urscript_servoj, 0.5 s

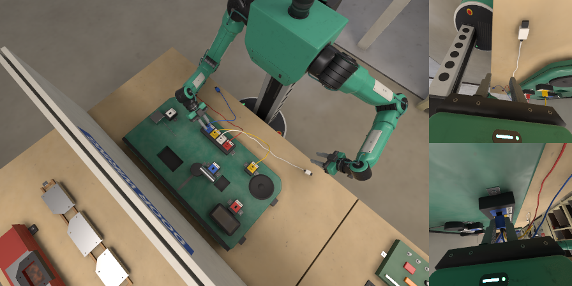R joints 13 16 -18 109 -115 92 125, 489 -67 111, -2 74 -67, -100 -1 1, 21. L joints -52 43 46 119 -79 94 -95, 224 462 126, 2 -67 -74, 100 2 1, 42. Torso joints 718. Base. Camera 788 293 1145, -23 -24 -94, -71 71 0
servoj([0.2349, 0.2872, -0.3149, 1.9046, -2.0068, 1.5974, 2.1798]) # right
rq_move(207) # right
servoj([-0.9051, 0.7436, 0.8025, 2.0709, -1.3827, 1.6468, -1.6638]) # left
rq_move(158) # left
set_torso([0.718])
set_base([0.000, 0.000, 0.0000])

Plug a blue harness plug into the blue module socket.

servoj([0.2230, 0.2763, -0.3118, 1.8844, -2.0194, 1.5906, 2.1537]) # right
rq_move(255) # right
servoj([-0.9023, 0.7455, 0.7973, 2.0673, -1.3844, 1.6449, -1.6645]) # left
set_torso([0.719])
set_base([0.000, 0.000, -0.0001])
